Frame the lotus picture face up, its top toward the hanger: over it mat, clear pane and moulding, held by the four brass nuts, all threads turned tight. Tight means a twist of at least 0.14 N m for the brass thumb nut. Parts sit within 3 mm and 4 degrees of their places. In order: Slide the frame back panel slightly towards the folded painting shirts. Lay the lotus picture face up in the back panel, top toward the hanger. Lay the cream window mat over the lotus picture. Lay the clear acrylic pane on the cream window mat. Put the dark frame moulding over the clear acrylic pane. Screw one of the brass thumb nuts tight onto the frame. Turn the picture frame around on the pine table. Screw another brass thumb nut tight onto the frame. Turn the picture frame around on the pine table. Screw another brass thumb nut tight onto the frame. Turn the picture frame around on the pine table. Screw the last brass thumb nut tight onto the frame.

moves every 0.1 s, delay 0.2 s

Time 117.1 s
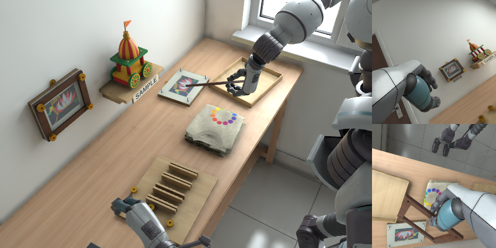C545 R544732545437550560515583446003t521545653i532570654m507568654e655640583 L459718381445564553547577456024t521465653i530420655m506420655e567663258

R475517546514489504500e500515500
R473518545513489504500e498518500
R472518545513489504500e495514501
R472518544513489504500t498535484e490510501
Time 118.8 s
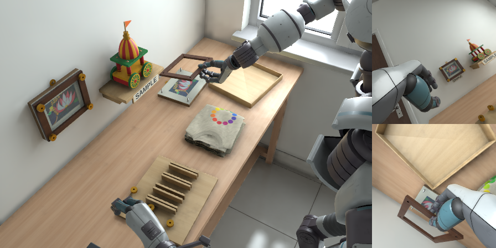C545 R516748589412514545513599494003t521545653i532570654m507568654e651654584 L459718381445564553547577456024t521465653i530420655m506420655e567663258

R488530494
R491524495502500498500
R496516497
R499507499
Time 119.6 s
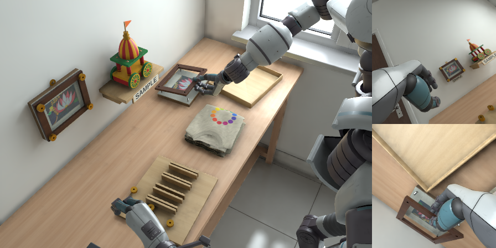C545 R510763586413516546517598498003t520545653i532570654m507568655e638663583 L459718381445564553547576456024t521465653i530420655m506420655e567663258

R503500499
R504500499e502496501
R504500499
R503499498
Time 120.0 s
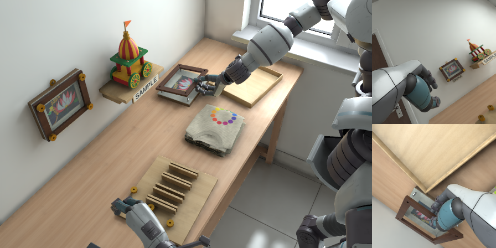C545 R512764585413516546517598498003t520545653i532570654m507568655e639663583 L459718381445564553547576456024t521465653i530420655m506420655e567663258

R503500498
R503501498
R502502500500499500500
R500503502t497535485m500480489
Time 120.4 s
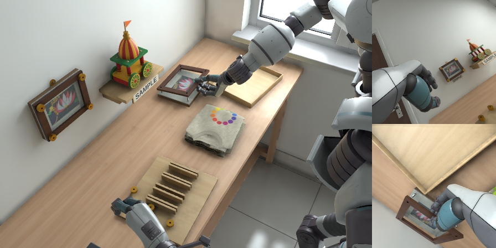C545 R513764584413516546517598498003t520545653i532570654m507568655e640662583 L459718381445564553547577456024t521465653i530420655m506420655e567663258

R498505503501499500500
R497506502
R499505501t497536484i498485494m499482490
R502503501
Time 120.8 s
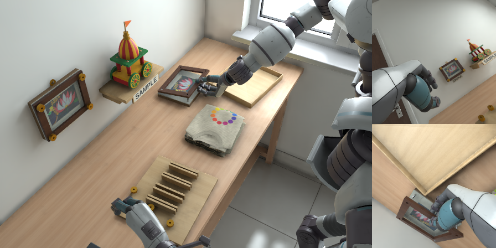C545 R513765585412516545517598499004t520545654i532569654m509568654e640663583 L459718381445564553547577456024t521465653i530420655m506420655e567663258

R502502501m497486492
R501500501i499487494m495487493
R500500501
Rt499537484m498484491
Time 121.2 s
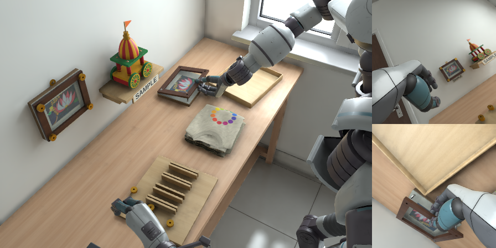C545 R513765585412516545517598499003t519544654i532568654m512567654e640663583 L459718381445564553547576456024t521465653i530420655m506420655e567663258

Rt501536484m498482490
hold
R499501500499500500500
R499499500495500502500t506536484i497488495m503479487
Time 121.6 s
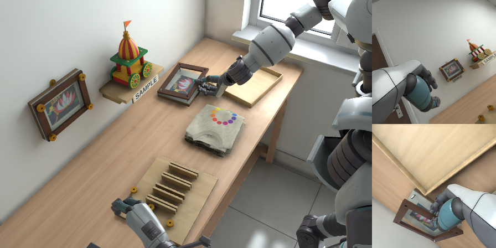C545 R513765585412516545518598499003t517544654i534567653m510568655e640663583 L459718381445564553547577456024t521465653i530420655m506420655e567663258

R498496501492501505500m504478486
R499496503494500504500
R499497504497498502500t506536485m500480489
R499499505m498482490
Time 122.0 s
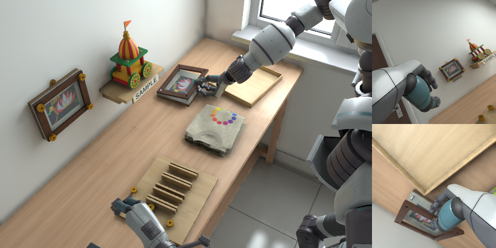C545 R513765585412517545515599492003t514544653i533567653m507569654e642663583 L459718381445564553547576456024t521465653i530420655m506420655e567663258

R500500504500498500500
R500500504500497500500t507537484m496482491
R500500504
R500500501
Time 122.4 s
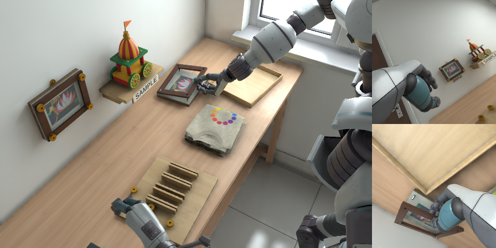C545 R512764587411516542513599490003t515545653i533567653m512569654e643662583 L459718381445564553547577456024t521465653i530420655m506420655e567663258

R501500497500501500500
R501500495500502500500t509537484
R501500495501503500500
R500500496
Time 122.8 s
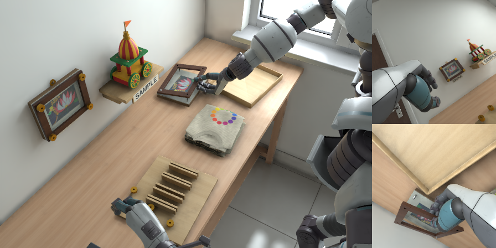C545 R512764587410516541513599490003t515545653i533567653m512569654e643662583 L459718381445564553547577456024t521465653i530420655m506420655e567663258

R500500496501502500500t509537484m495481489
R500499496500503500500
R500499495500503500500t510537484
R501500496501502500500
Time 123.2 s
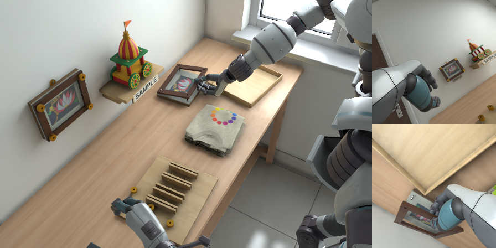C545 R513764586412516544513599490003t516545653i533567653m512569654e643663583 L459718381445564553547576456024t521465653i530420655m506420655e567663258

R501501496501502500500
R501500496500502500500t511537484m495480489
R500500496501502499500
R501501501505498497500
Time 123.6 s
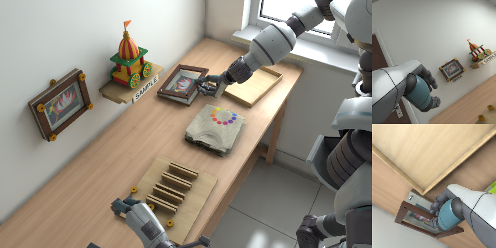C545 R513764584413516547513599491003t516545653i533567653m512569654e642664583 L459718381445564553547576456024t521465653i530420655m506420655e567663258

R501502506507494496500t513538484m497479488
R500504507505495497500
R499505504502497499500
R500504501
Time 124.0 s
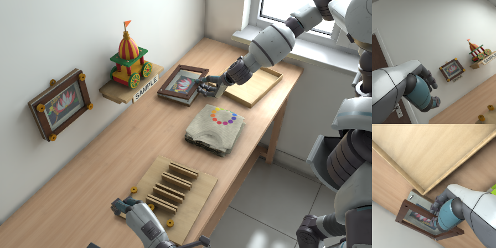C545 R513764584413516546517599497003t517545653i533568653m509569654e640663583 L459718381445564553547576456024t521465653i530420655m506420655e567663258

R502503500
hold
R501502501
R501501501
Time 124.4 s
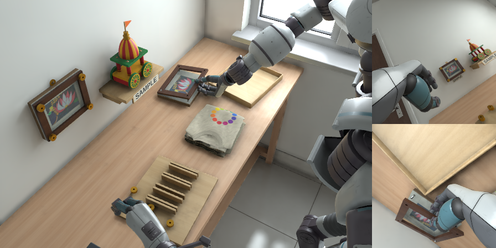C545 R513765585412516544518598499003t519544653i533568654m511568654e640663583 L459718381445564553547577456024t521465653i530420655m506420655e567663258

Rt512538484
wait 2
R501495502499501500500
R501489503497501500500
R499487504
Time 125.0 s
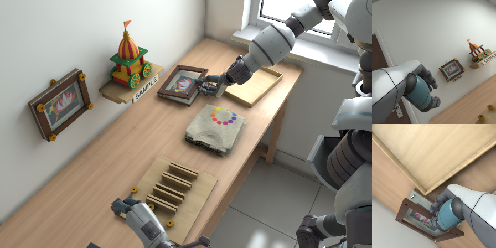C545 R513765585412517544518598499004t519544654i533568654m511568654e640663583 L459718381445564553547577456024t521465653i530420655m506420655e567663258

R496490503499501501500
R493494502
R491499501500502501500t512538483m495479488
R493503501e490500499
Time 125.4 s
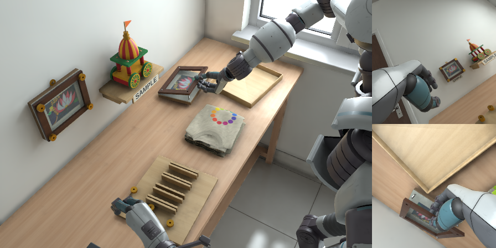C545 R512761586412518545518598496004t520545654i533569654m512569654e641661583 L459718381445564553547577456024t521465653i530420655m506420655e567663258

R497506500e493501499
R500505501e499502500
R501505499
R502502499
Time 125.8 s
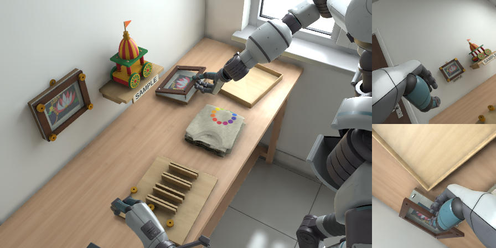C545 R510763587413517546517598496004t520545654i533569654m511569654e638661583 L459718381445564553547577456024t521465653i530420655m506420655e567663258

R502499498
R504500498499500500500
R504500498
R504499498
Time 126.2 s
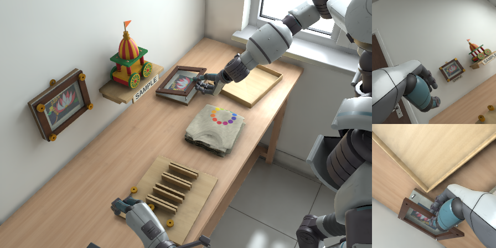C545 R511764586413517546517598495004t520545654i533569654m511569654e638662583 L459718381445564553547576456024t521465653i530420655m506420655e567663258

R504499498
R503499498
R503500499
R504500498
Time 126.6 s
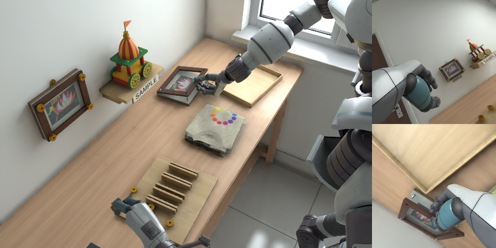C545 R512764586413518546517598495004t520545654i533569654m511569654e639662583 L459718381445564553547576456024t521465653i530420655m506420655e567663258

R504499498
R504499498t513538483
R503499498
R503500498
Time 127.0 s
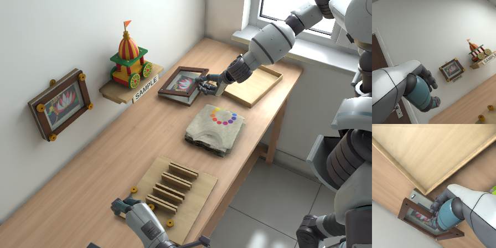C545 R513764585413518546517598495004t520545654i533569654m511569654e640662583 L459718381445564553547576456024t521465653i530420655m506420655e567663258

R503500498m496478487
R501501500
R498503502500499500500
R496505504
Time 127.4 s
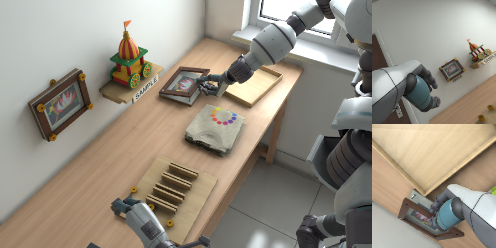C545 R515764585413518546517598495004t521545654i533569654m510569654e641662583 L459718381445564553547576456024t521465653i530420655m506420655e567663258

R496506504500499500500
R499504501
Rt509538483m499481489
R502501500
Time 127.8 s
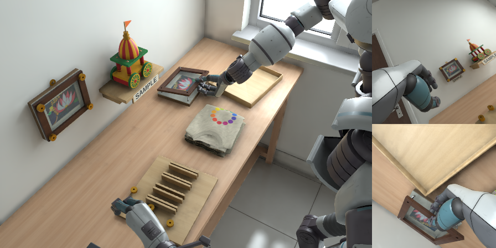C545 R513765586412517545517598496003t524544654i534570654m508567653e640663583 L459718381445564553547577456024t521465653i530420655m506420655e567663258

R500499500
hold
R500499500t506537483i497483493m501483490
hold
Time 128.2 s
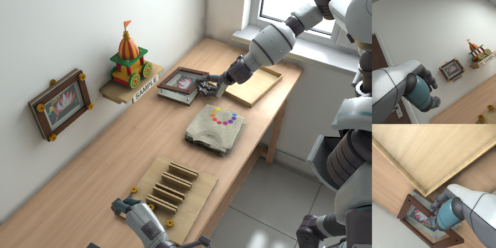C545 R513765586412517545517598496003t525545654i534571654m505566653e640663583 L459718381445564553547576456024t521465653i530420655m506420655e567663258

Rt504537483
hold
R500500500500500500500t500537484i496484494m495482490
R498497500505499497500
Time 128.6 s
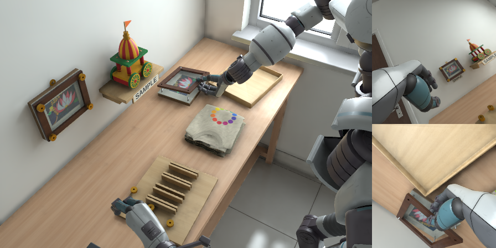C545 R514765586412517545517598496003t528545654i534570654m512566653e641663583 L459718381445564553547577456024t521465653i530420655m506420655e567663258

R497495499510498494500
R496495498508499496500t500537484m499483490
R496498497503501498500
R496499497501502500500
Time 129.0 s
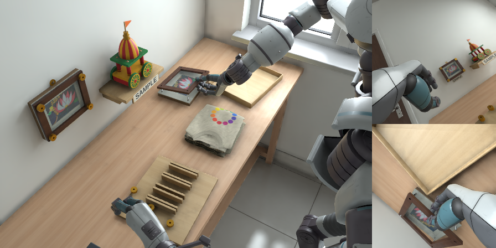C545 R513764585412518545522597505003t527545654i533571655m507565653e638662583 L459718381445564553547576456024t521465653i530420655m506420655e567663258

R495499498501502500500t499537483
R496500498500503500500
R496499498500502500500t498537483m501485491
R499500500
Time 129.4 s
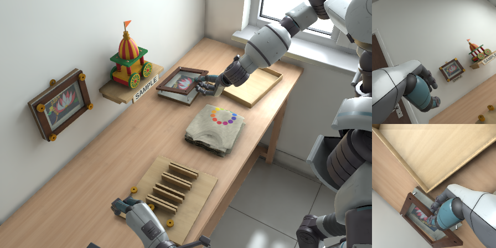C545 R511764585414518547523597506002t527545654i533571655m506565653e635662582 L459718381445564553547576456024t521465653i530420655m506420655e567663258

R502500501500498500500t497537483
R504500502
R504500502500497501500t496536483
R504500502500497501500
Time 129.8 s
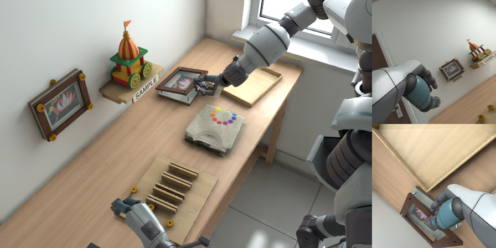C545 R511764585414518547524597506002t527545654i533571655m506565653e634662582 L459718381445564553547576456024t521465653i530420655m506420655e567663258

R504500502500497500500t495536483
R504499502500498500500
R504500502500498501500
R504500502500497501500t494536483
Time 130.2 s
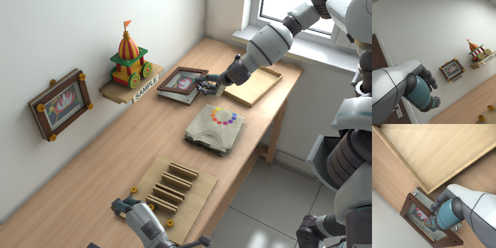C545 R513764585412518544523597507003t526545654i533571655m506565653e637662583 L459718381445564553547577456024t521465653i530420655m506420655e567663258

R504500502499497500500
R504499502499498500500
R503500501499499501500t493536483m501485492
R500502498495503503500
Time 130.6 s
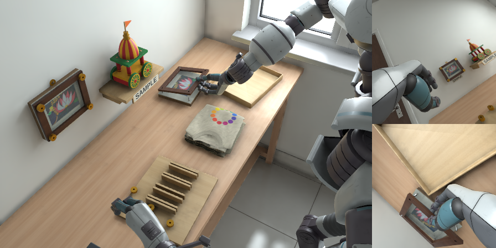C545 R514764586410518541522597507003t525545654i533571655m506565653e640661583 L459718381445564553547577456024t521465653i530420655m506420655e567663258

R496503496490506505500
R495504498492505504500t492536483
R497505501
R499504501
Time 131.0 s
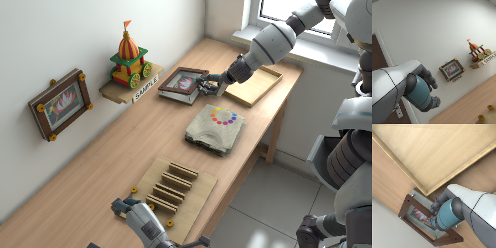C545 R514765586412517544518598497003t524545654i533570654m507567653e641662583 L459718381445564553547576456024t521465653i530420655m506420655e567663258

R502503500
R501502500t492537482i498486494
hold
hold
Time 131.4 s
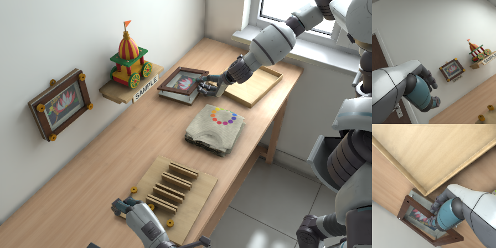C545 R514765586412517544517598496003t524544654i533569654m507566653e641663583 L459718381445564553547577456024t521465653i530420655m506420655e567663258

R498498500504499498500
R497495499507499497500t491537483
R496496498506500497500
R496498498503502499500e489497499
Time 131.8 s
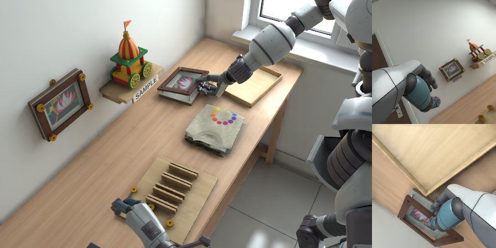C545 R513765585412517544519598499003t523545654i533570654m507567653e641663583 L459718381445564553547576456024t521465653i530420655m506420655e567663258

R496500498501503500500
R496500498
R497501498500502499500
R497500499501502499500
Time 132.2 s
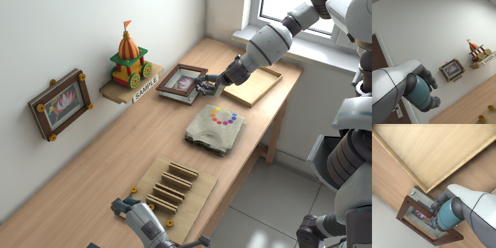C545 R512764585413517547520598502003t521545654i533570654m507567654e637662583 L459718381445564553547577456024t521465653i530420655m506420655e567663258

R499500500
R502501501500499500500
R503501502499498500500
R504500503499498500500
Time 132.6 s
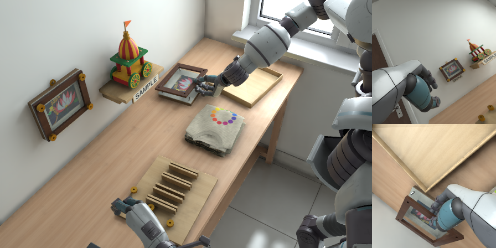C545 R511764584414517548521598502004t520545653i533570654m507568654e634662582 L459718381445564553547576456024t521465653i530420655m506420655e567663258

R504500503500498500500
R504500502500497500500
R504500501500497500500
R504499502500498500500
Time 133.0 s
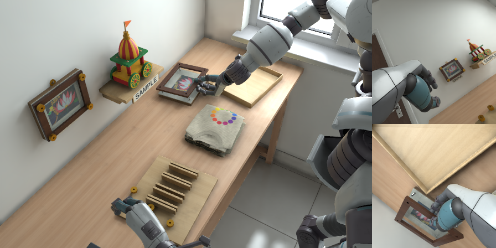C545 R512764585413517545520598502004t519545653i533570654m507568654e637662583 L459718381445564553547577456024t521465653i530420655m506420655e567663258

R504500502500498500500
R503500502500497500500
R503500502
R503500502499498500500t496535484m500480489
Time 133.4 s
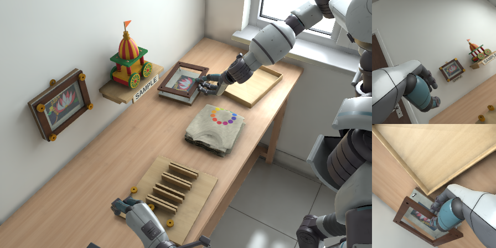C545 R514764586411517542520598502004t518545653i533570654m507569655e640661583 L459718381445564553547577456024t521465653i530420655m506420655e567663258

R499501499496502501500
R496502496495506502500t499535484m499480489
R495504497496505502500t501535485m494483492
R496506500t503534485i498489495m495482491
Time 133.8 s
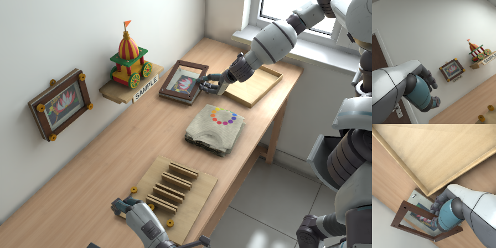C545 R514764586411518542519598498002t514546653i533568653m513570655e642661583 L459718381445564553547577456024t521465653i530420655m506420655e567663258

R500505501500500500500t507534486m498479489
R502504500
Rt508535485i498490496m496481489
R501501501m494483491
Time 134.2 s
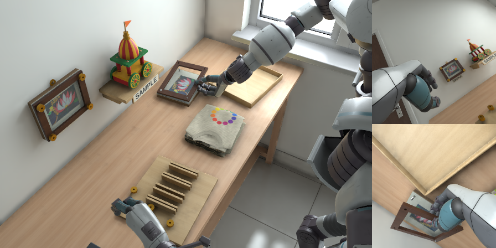C545 R513765585412518544517598495002t512546652i533567653m513569655e640662583 L459718381445564553547577456024t521465653i530420655m506420655e567663258

Rt510536485m496481490
Rm502478487
Rt514536485
hold
